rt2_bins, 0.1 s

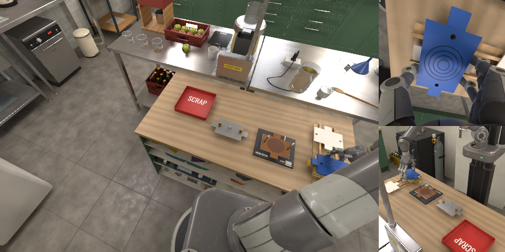R 464 -454 930, -1 0 -100, 100 9 -1, 138, tips 0 -66 179, 30 70 179, 0 96 176, -30 55 178. Base. Camera 8 175 1729, 53 14 -83, 26 -97 0

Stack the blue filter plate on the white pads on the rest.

0 128 128 125 128 128 128 47 128 128 128 128 128 128 128 128 128 128 128 128 128 128 128
